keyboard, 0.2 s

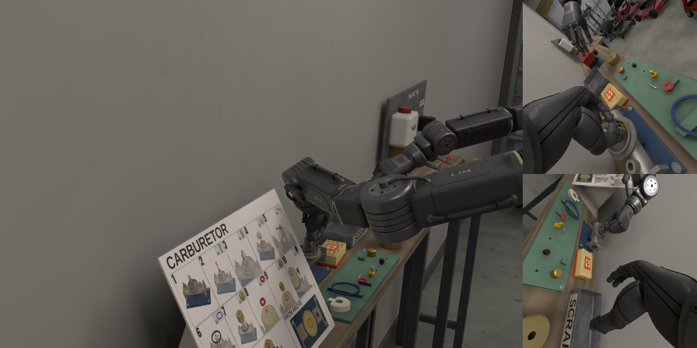R 332 517 1705, -33 89 31, -83 -11 -55, 62, tips 13 2 105, 20 77 105, 5 77 105, -8 34 56, -18 33 50. L 152 571 1495, -8 99 8, -48 3 -87, 0, tips 15 -31 91, 16 -44 92, 5 -36 59, -8 -34 52, -18 -33 48. Base. Camera 661, 1 27 96, 100 -5 0

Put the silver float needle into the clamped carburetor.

L> f2
